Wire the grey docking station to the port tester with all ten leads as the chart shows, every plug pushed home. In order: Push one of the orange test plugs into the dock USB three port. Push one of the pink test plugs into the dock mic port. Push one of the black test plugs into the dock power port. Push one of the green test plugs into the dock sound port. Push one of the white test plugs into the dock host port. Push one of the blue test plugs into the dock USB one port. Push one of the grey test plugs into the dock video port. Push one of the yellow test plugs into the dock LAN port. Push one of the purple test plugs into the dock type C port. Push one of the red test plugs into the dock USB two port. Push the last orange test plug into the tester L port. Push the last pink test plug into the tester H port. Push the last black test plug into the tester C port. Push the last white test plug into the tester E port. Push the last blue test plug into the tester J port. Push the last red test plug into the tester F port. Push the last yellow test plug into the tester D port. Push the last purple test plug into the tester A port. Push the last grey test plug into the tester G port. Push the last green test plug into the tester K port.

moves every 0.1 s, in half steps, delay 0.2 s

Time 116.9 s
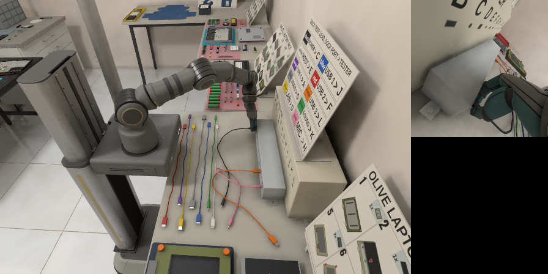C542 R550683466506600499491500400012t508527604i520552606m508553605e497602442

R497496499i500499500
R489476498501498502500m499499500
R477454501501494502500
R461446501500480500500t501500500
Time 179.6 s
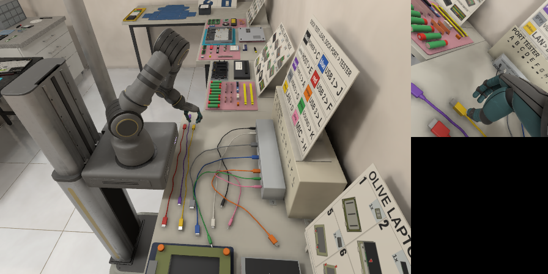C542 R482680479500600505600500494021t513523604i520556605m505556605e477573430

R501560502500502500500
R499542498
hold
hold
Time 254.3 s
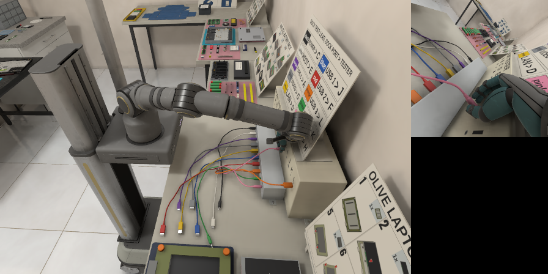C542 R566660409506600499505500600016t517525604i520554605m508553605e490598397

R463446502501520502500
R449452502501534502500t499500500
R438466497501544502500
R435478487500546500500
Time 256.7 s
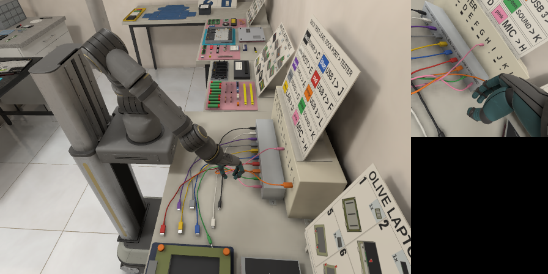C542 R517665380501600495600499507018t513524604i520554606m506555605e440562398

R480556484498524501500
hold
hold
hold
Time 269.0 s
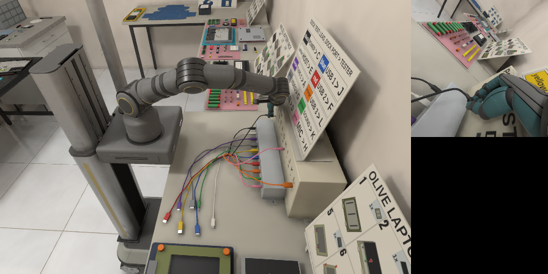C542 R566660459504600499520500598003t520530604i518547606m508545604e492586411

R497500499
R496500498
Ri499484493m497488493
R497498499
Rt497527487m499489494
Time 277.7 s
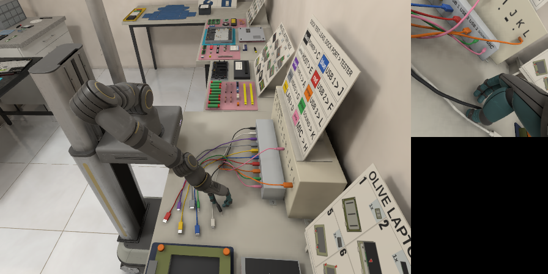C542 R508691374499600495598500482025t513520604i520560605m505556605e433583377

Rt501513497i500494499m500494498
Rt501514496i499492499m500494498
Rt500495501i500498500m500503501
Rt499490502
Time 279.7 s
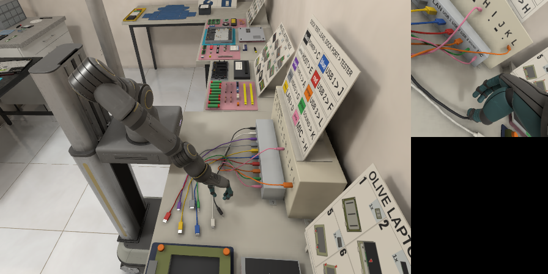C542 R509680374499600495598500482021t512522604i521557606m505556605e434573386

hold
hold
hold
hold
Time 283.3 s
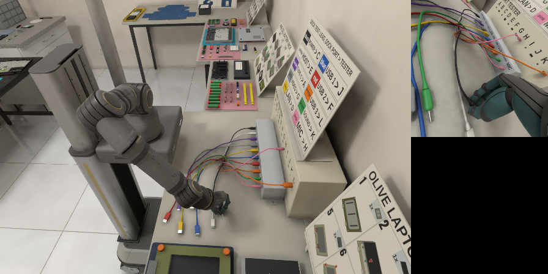C542 R508691367503600496583500556009t512526605i521546606m505549605e437589374

Rt503522492i498491497m499490496
hold
Rt502520492i498490496m499490495
hold
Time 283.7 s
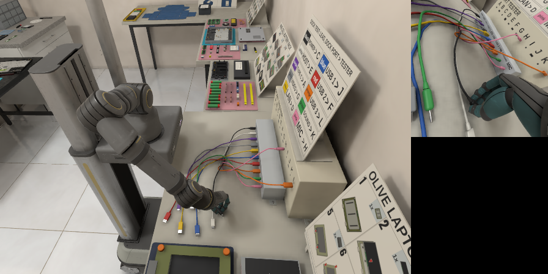C542 R508691367503600496583500556006t513529604i520547606m506548606e437589374

hold
R500476500500498500500
R501450502500494500500
R504426507500490500500
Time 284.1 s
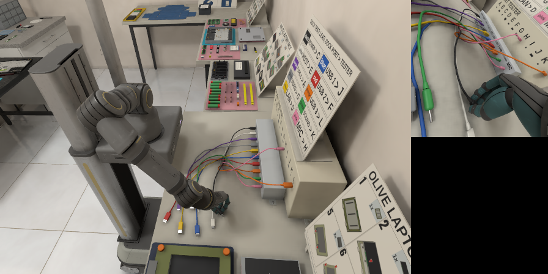C542 R508691367503600496582500557005t513529604i520547605m505548605e437588375

R510420515500488500500
R524424537500482500500e514450534
R536432560500474500500
R548440583500468500500
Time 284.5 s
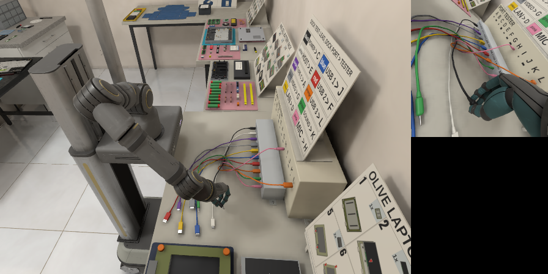C542 R509679368503600496579500561005t513529604i520547605m505548605e436582378

R558444598500466500500
R561446603500466500500
R562448608501466502500
R563450609503466501500
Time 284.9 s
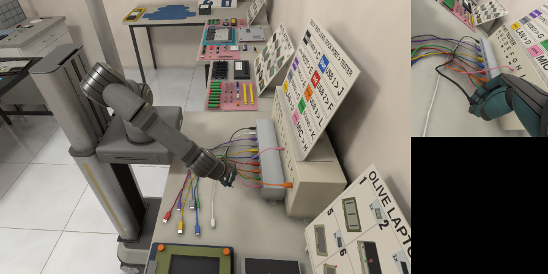C542 R517669382504600496567500574005t513529604i521547605m505548605e441575384

R563452609503466501500
R562456612502464499500
R561462613500464500500
R561470618500468500500
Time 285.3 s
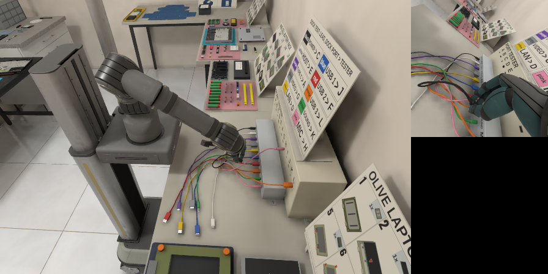C542 R528660401504600497550500586005t513529604i521547605m505548605e449571388

R561476618500474500500
R560484620502476499500
R559490621502478499500t503520492m499489494
R558498620502476499500
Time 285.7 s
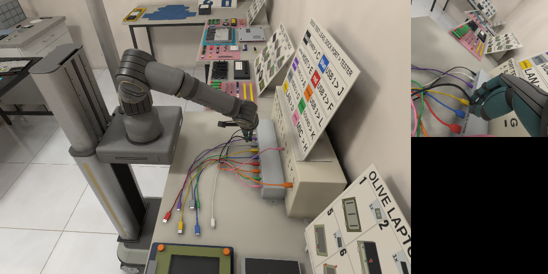C542 R539655424504600498532501595005t513529604i521547605m505548605e463572393

R556500621500476500500
R556502621499476498500
R556504616499478498500
R554510596501482497500
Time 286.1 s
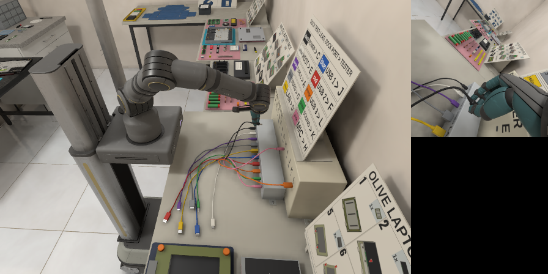C542 R548654442504600499519500598005t513529604i521547605m504547605e473575398

R556516569502488499500
R555524538502492499500
R554528518
R538522504
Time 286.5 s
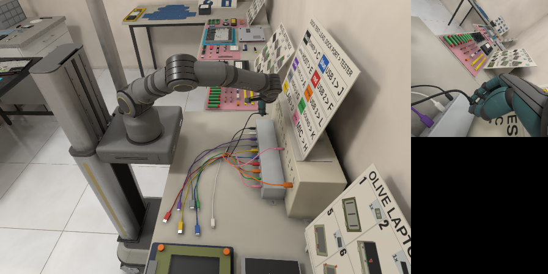C542 R558656458504600499509500600005t513529604i520547605m504547605e486581406

hold
hold
hold
hold
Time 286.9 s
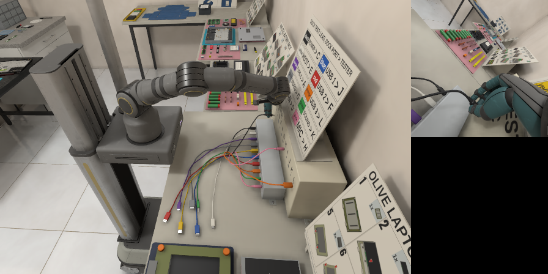C542 R564660459504600500508500600005t513529604i520547605m504547605e492588409

hold
R504502500499502498500
R510504501
R514504500
R516502499501500497500
R518500498501498497500t502520492
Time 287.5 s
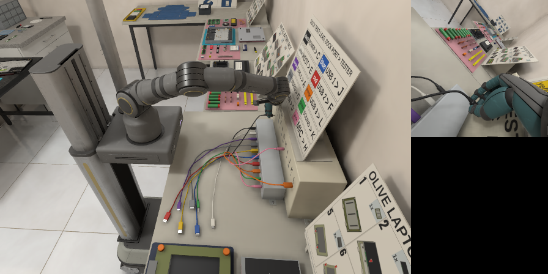C542 R565660459505600499509500600005t513529604i520547605m504547605e492588409

R518500495
R514500496
hold
R508500497499500498500
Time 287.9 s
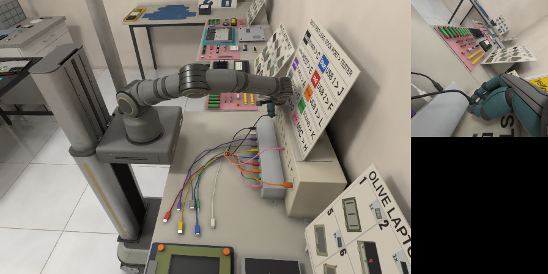C542 R567661459506600499508500600005t513529605i521547605m504547605e494590411

Rt500520493
hold
hold
R508500495501498497500t500524490i497488495m501488494
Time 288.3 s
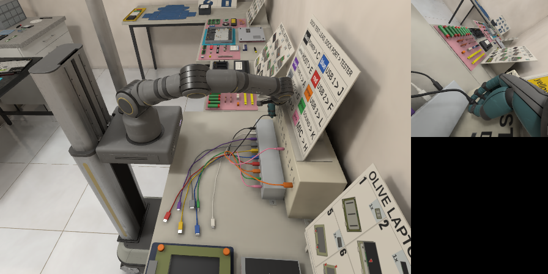C542 R568661459507600499507500600005t514529605i521547605m504547605e494591411

R513500494501496497500t501529486i496485494m500485492
R515500493500494496500t501530485i496485493
R516502495500494496500m497487493
R517502494
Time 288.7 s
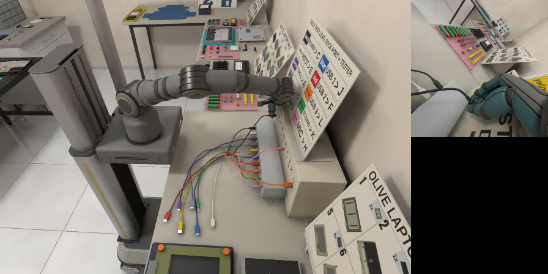C542 R568661459508600499506500600005t515529605i520547606m508547605e495591411

R519500493
R522500493t498528486m498485492
R520500494
Rt501528486
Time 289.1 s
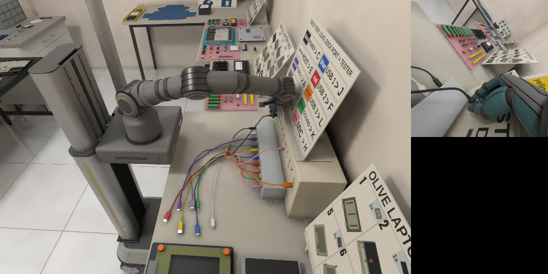C542 R569661459509600500503500600005t515531604i519548606m506548605e495593412

hold
hold
hold
R508500497501508502500
R500500500500512504500t500522490i498487495m501489494
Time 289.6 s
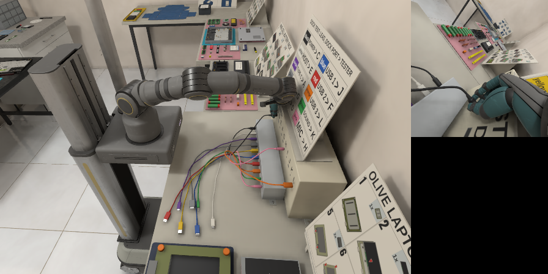C542 R570660459509600499502500600005t517531604i520548606m503547605e496594412

R498500501500512504500t500508498i499496499m501496499
Rt501500500i500501500m499500500
Rt501499500i500502500m499501500
Rt501499500i500502500m499502500
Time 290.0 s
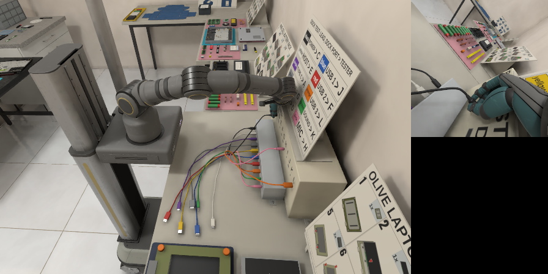C542 R569660459507600499507500600006t516530605i520548606m505548605e495592412

Rt500499500i500503500m500502500
Rt500496500i500506500m500506500
Rt498496499i500504499m501507499
Rt497497499m501507499
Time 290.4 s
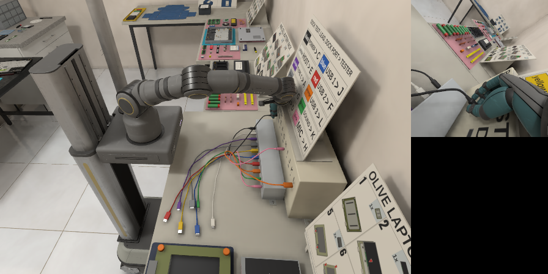C542 R569660459506600499508500600010t517527605i520551606m503549605e495592412

Rm501505500
R499496498i500501500m501502500
R490476499501502502500t499500500m501499500
R478456500501506502500m501498500
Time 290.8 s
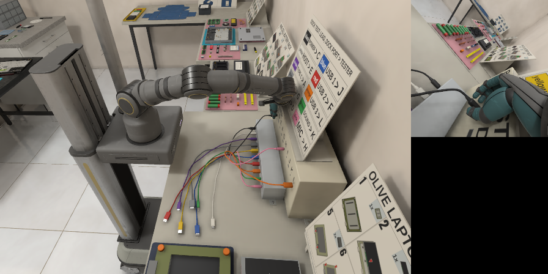C542 R569661459507600499508500600020t514523604i520555605m505557605e495592412

R461446501500518500500
R447450498500532500500
R436464482500542500500
R430476457501544502500
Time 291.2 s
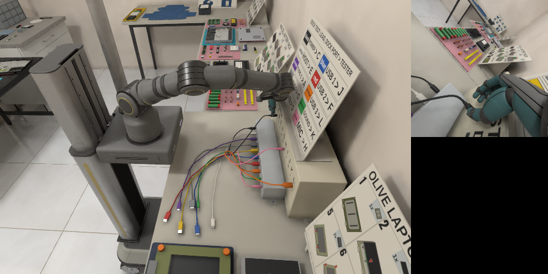C542 R567655459506600499512500599019t513523604i520555605m506556605e492587410

R430492424501542502500
R432500401501540502500
R435508387499538503500
R436508382499538503500
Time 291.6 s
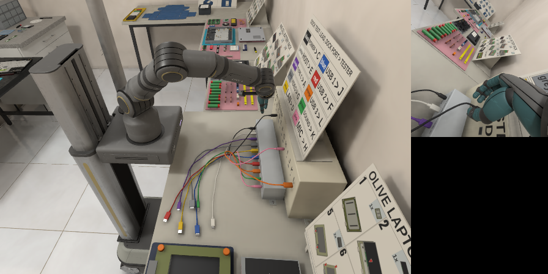C542 R555650453506600498536500593019t513523604i520555605m506555605e477572406

R436510382499538503500
R435508380501538502500
R435510380500536500500
R437510379500536500500
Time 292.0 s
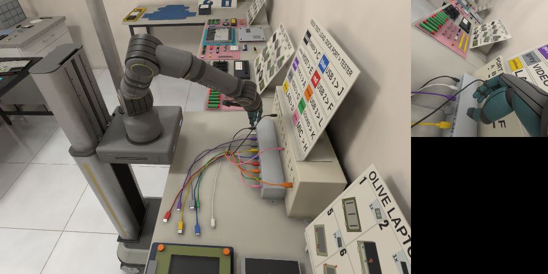C542 R544651433505600497557500582019t513523604i520555605m506555605e462565401

R436510382499538503500
R436508382499538503500
R436508382499538503500
R436510382500538500500
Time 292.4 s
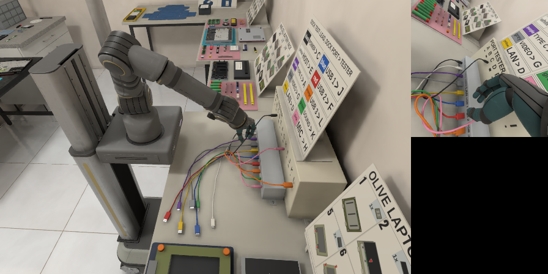C542 R533653413504600496574499568019t513523604i520555605m506555605e449562399

R438512385500540500500
R442518390500542500500
R447524399499542503500
R449534402499540503500
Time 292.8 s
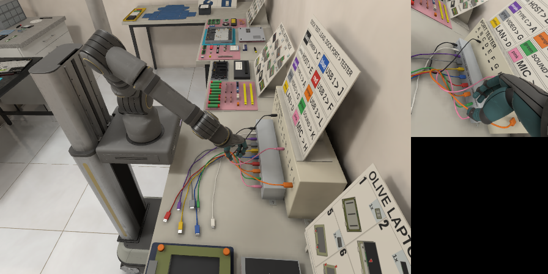C542 R522655392503600496587499549019t513523604i520555605m506555605e439562399

R450548404498538501500
R449564405500534500500
R452580410500534500500
R457590418500534500500
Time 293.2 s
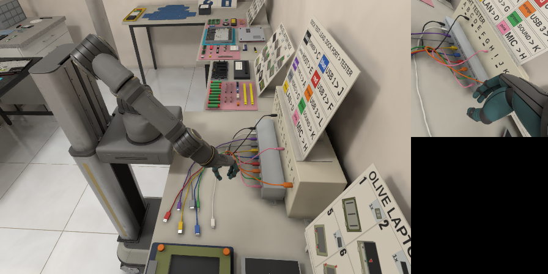C542 R512660375501600495596500526019t513523604i520555605m506555605e434564396

R464586433498532501500
R473572451498526501500
R484544472498516501500
R494522487
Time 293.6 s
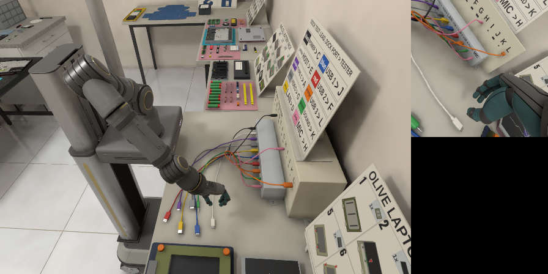C542 R504674360501600496600499507019t513523604i520555605m506555605e430573386

hold
hold
hold
R501522502
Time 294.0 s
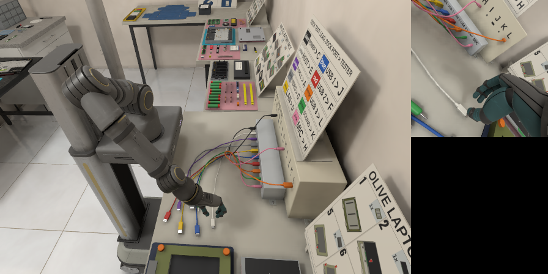C542 R502680357500600495600500500019t513523604i520555605m506555605e429577383

R501544502
R501560502500502500500
R501558502
R502540499
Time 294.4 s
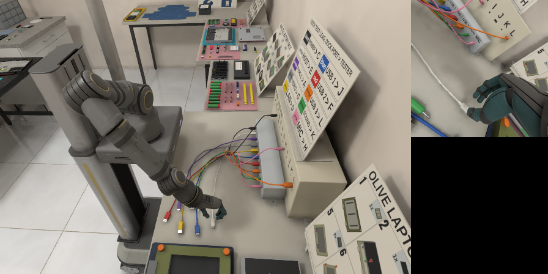C542 R502686357500600495600500499019t513523604i520555605m506555605e429581380

R502520499
hold
R501502502t499502500i500498500m500498500
Rt499504500i500496500m500496500
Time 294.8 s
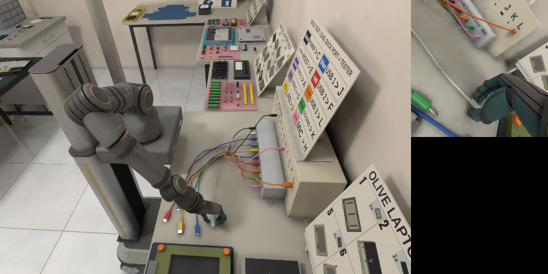C542 R502691357500600495600500499019t513523604i520555605m506555605e429585377

hold
Rt500504500i500496500m500496500
Rt500504500i500496500m500496500
Ri500496500m500496500
Rt500499500i500495500m500501500
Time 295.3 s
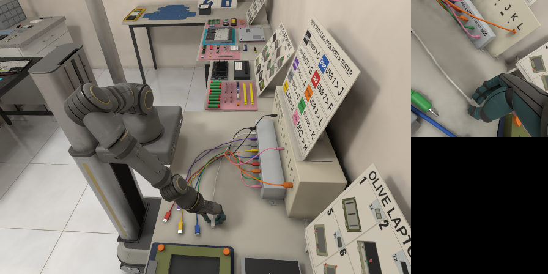C542 R502691357500600495600500499012t512527604i520552605m506551605e429585377

Rt501505498i500498499m499498499
Rt502513496i499495498m499495498
Rt503521492i498492496m499491496
Rt502521492i498490496m499490496
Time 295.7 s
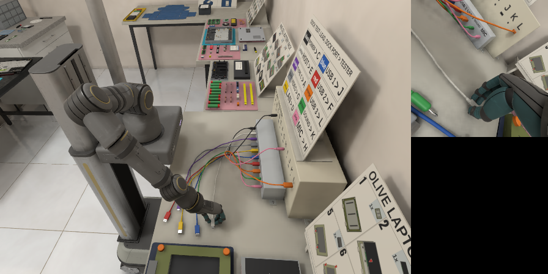C542 R502691357500600495600500499010t512527604i520549606m506550605e429585377

hold
hold
R500476500500494500500
R500448500500488500500
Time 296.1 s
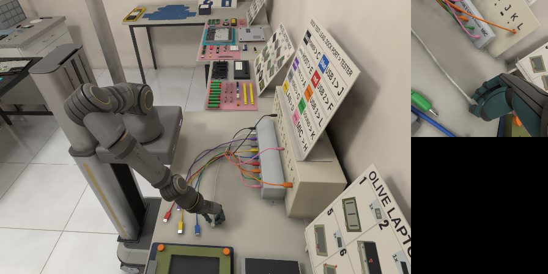C542 R502691357500600495600500499007t513530604i520550605m504549605e429585377

R506424506500482500500
R511418514501480502500
R521428525501474502500
R528442537501466502500
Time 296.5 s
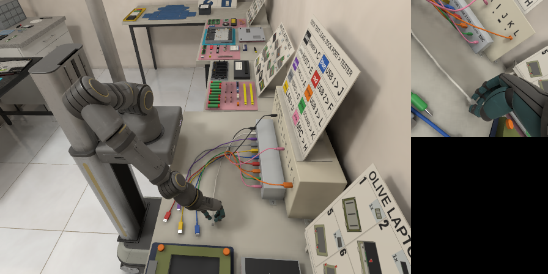C542 R503683357501600495600499506007t513530604i520550605m504549605e429578382

R541452552500460500500
R551456565500456500500
R557458575500454500500
R560458578500454500500
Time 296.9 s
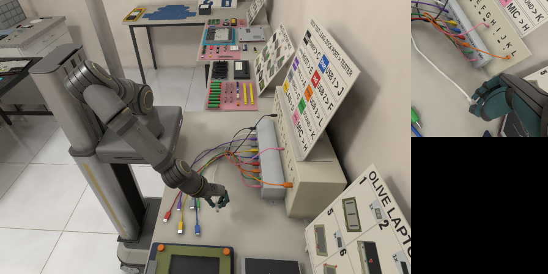C542 R507673363501600495597500522007t513530604i520550605m504549605e432573385

R560458578500454500500
R558458577500454500500
R558460577502454499500
R557462578500454500500t501519492m500490495
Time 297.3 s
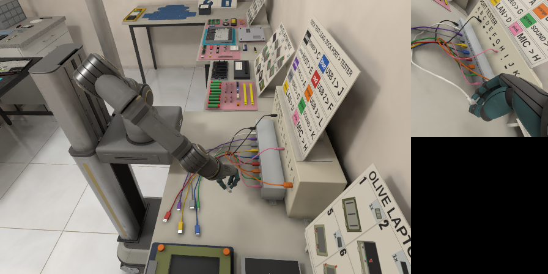C542 R516666376502600495588500548007t513530604i520550605m504549605e438571387

R555466579501454502500
R555470579501454502500
R559474585502454499500
R561476596502456499500
